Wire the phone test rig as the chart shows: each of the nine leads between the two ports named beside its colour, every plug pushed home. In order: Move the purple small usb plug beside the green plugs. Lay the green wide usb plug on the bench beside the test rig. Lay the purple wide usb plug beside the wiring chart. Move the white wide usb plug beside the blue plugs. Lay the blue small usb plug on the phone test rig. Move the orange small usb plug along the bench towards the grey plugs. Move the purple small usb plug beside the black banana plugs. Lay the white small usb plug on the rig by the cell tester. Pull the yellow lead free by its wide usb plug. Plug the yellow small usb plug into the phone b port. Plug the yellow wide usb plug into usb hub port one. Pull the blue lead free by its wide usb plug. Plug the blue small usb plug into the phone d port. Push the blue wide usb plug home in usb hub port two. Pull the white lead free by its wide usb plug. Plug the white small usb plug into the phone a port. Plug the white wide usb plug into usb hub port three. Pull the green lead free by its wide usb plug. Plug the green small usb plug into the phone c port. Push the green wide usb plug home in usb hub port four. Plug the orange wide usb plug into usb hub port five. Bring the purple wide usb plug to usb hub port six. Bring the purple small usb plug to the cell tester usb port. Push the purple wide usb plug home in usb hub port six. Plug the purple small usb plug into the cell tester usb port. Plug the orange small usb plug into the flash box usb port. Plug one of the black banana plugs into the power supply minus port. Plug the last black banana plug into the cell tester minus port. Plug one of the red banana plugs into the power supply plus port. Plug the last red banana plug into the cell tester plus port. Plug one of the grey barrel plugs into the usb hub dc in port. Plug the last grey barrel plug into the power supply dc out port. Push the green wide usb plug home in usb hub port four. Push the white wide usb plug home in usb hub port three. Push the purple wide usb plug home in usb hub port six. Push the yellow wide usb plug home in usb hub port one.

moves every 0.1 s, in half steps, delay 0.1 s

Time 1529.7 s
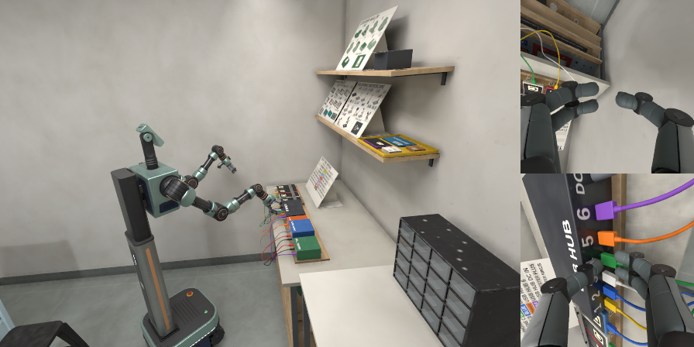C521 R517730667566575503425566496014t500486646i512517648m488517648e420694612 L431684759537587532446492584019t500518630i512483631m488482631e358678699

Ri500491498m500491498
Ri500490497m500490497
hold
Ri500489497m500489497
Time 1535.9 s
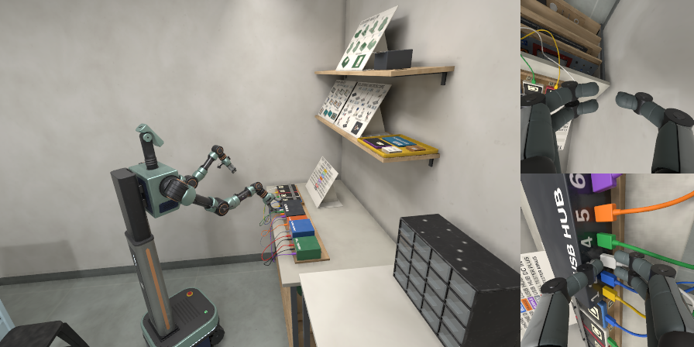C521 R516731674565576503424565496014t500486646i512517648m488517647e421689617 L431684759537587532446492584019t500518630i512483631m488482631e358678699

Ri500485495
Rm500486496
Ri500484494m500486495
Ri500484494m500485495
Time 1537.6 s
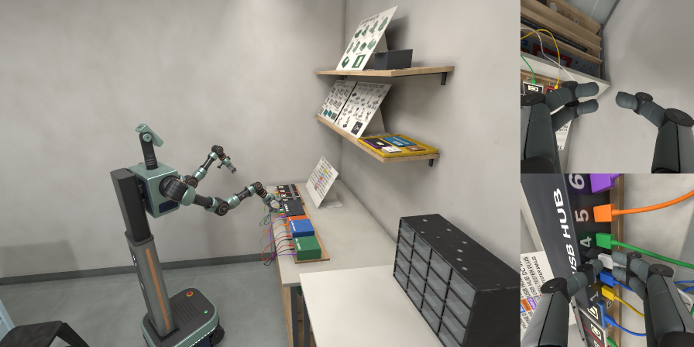C521 R516731674565576502424565496010t500486646i512513647m488513646e421689617 L431684758537587532446492584019t500518630i512483631m488482631e358678699

hold
R516490500
R510490499
R504490499i500485494m500487495
R499490498m500488496
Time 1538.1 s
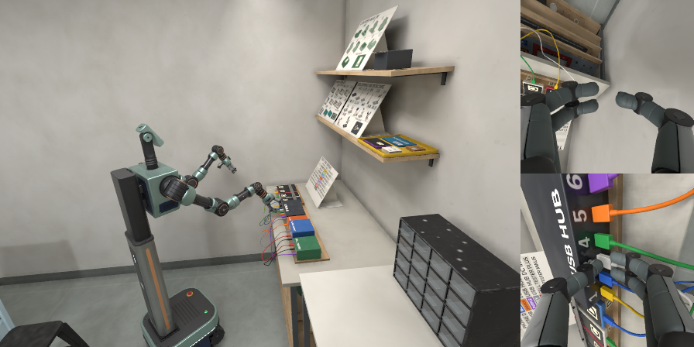C521 R515731674565576503424565496007t500486646i512511645m488511645e421689617 L431684759537587532446492584019t500518630i512483631m488482631e358678699

R496492498i500488496m500490497
R492490496i500491497m500493498
R489474496i500495498m500497499
R485456497i500501500m500501500
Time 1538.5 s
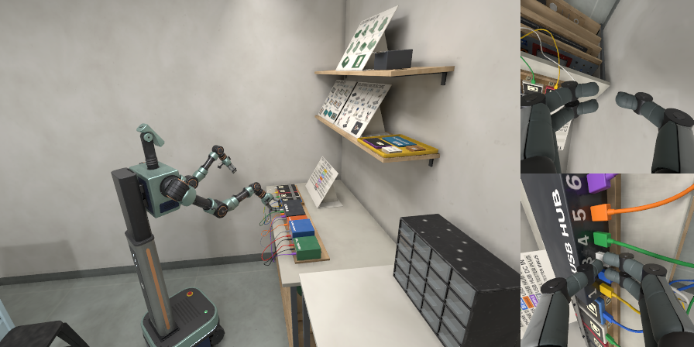C521 R514730674567574503426567496000t500486646i512501643m488502643e418692616 L431684759537587532446492584019t500518630i512483631m488482631e358678699

R480448498i500510504m500508503
R480448498i500511504m500510503
R489466499i500509503
hold
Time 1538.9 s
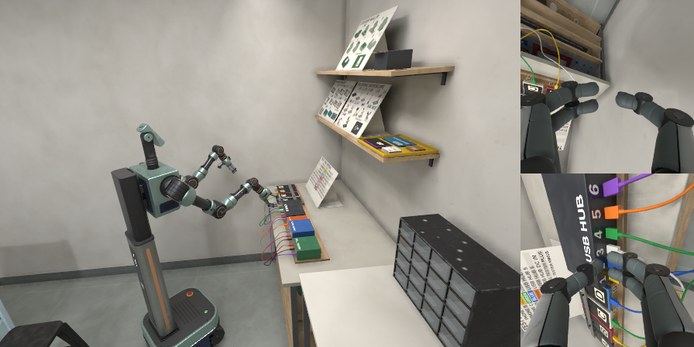C521 R511720674567574503426567496006t500486646i512509646m488510646e416693617 L431684758537587532446492584019t500518630i512483631m488482631e358678699

R499496498m500502501
hold
R499498493
R501500470
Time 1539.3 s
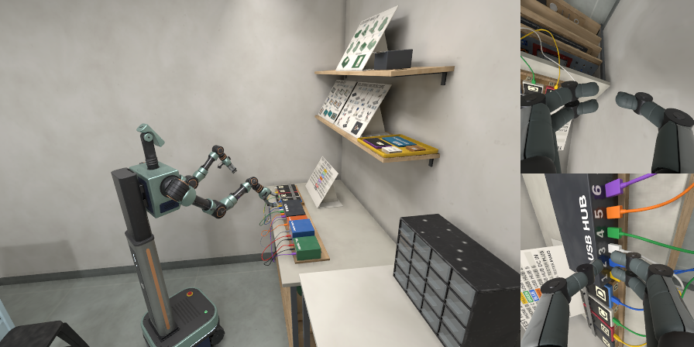C521 R510719674567574503426567496009t500486646i512512646m488513647e416693617 L432684758537587532446492584019t500518630i512483631m488482631e358678699

R504502445
R505504431
R506504432
R508510441
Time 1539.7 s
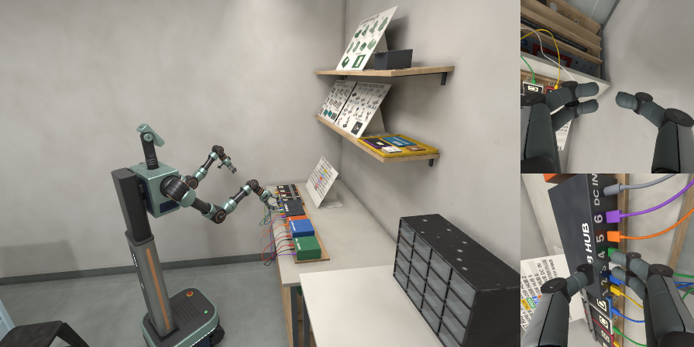C521 R511720663567574503426567496009t500486646i512512646m488513647e416698611 L431684758537587532446492584019t500518630i512483631m488482631e358678699

R510516453
R511522457
R509522461 L497498500
R505512475
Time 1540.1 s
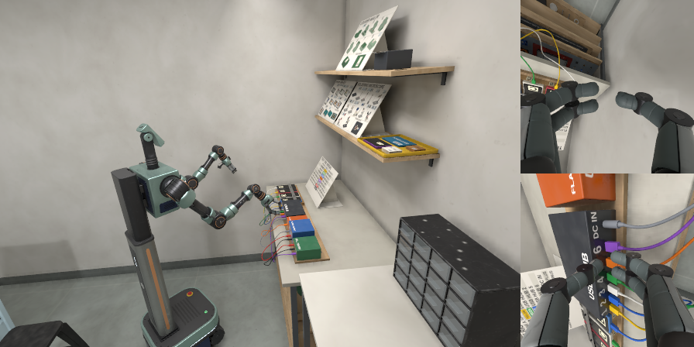C521 R514724653567574503426567496009t500486646i512512646m488513647e417702602 L431684759537587532446492584019t500518630i512483631m488482631e358678699

hold
hold
hold
hold
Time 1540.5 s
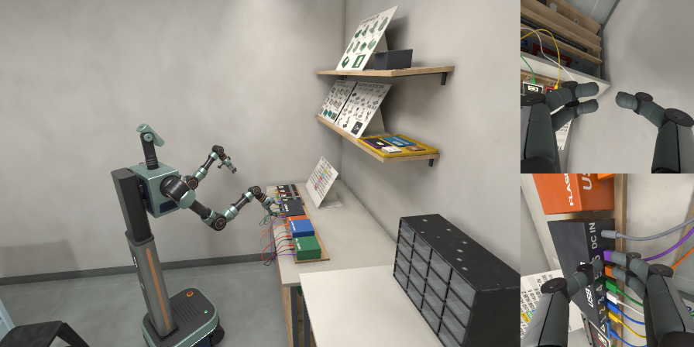C521 R515726651567574503426567497009t500486646i512512646m488513647e417703599 L431684758537587532446492584019t500518630i512483631m488482631e358678699

R499504498
R500512500
R502518499
R502516499
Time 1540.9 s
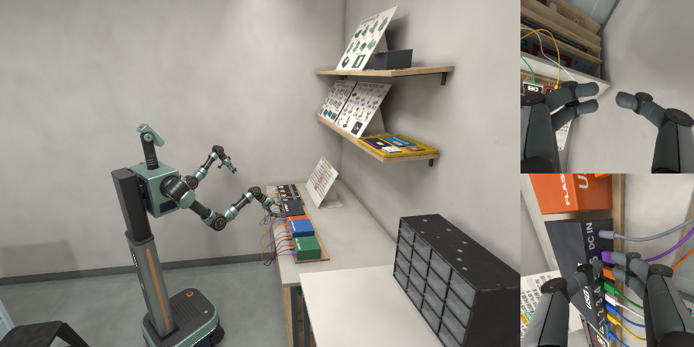C521 R515727651567574503426567496009t500486646i512512646m488513647e417703599 L431684758537587532446492584019t500518630i512483631m488482631e358678699

R502512499
R501508502
R505502503
R505498503
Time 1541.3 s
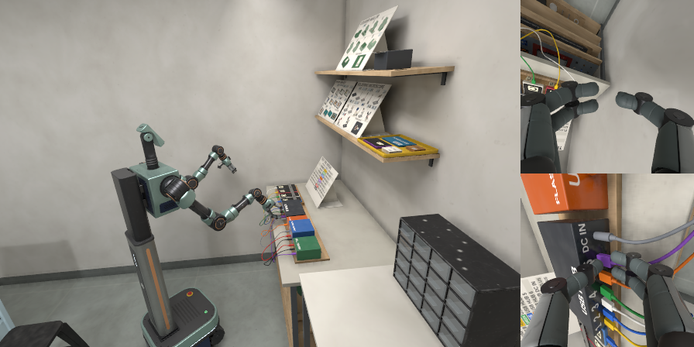C521 R516730651567574503426567497009t500486646i512513646m488513647e417703599 L431684758537587532446492584019t500518630i512483631m488482631e358678699

R507496502
R506496501
R507494499
R507494499m500498499
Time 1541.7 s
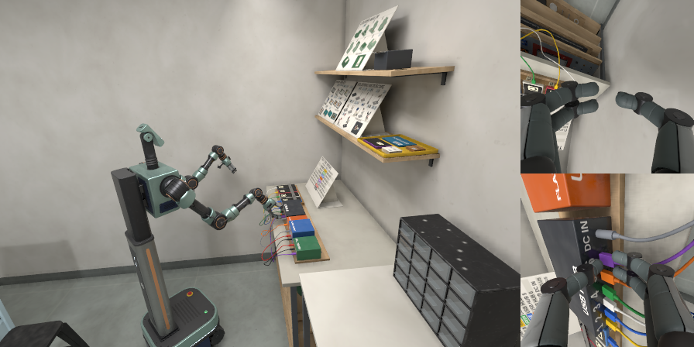C521 R517730652567574503426567497011t500486646i512514647m488515647e418702599 L431684758537587532446492584019t500518630i512483631m488482631e358678699

R507494499
R509494498
R510492499i500496499m500495498
R512492498i500495499m500494498
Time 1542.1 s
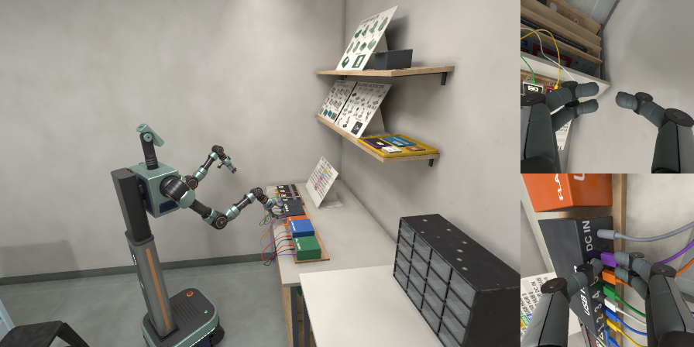C521 R517730652566575503425566496014t500486646i512517647m488517648e419702600 L431684759537587532446492584019t500518630i512483631m488482631e358678699

R512496498i500493499m500492498
R512498498i500492498m500491497
Ri500491498m500490497
Ri500490498m500489497
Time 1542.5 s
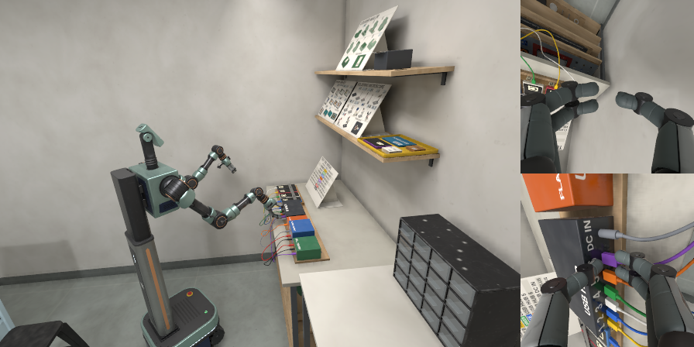C521 R517730652566575503425566496014t500486646i512518648m488518648e419701600 L431684759537587532446492584019t500518630i512483631m488482631e358678699

Ri500489497m500488496
Ri500489497m500488496
Ri500489497m500487496
Ri500488497
Rm500486496
R514496498i500488496m500486495
